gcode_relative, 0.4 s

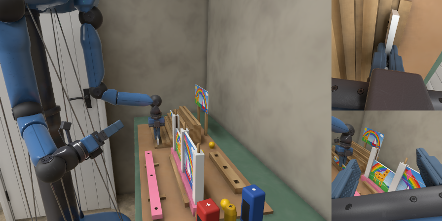R 383 -159 309, 32 93 19, 79 -37 49, 94. L 348 351 54, 0 0 -100, -90 -44 0, 8. Base. Camera 785 -752 581, -31 91 -29, 95 31 -3

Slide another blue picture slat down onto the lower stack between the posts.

T2 G91 G1 X43.3 Y10.7 Z75.4 A0.0 B0.0 C0.0 S0.0
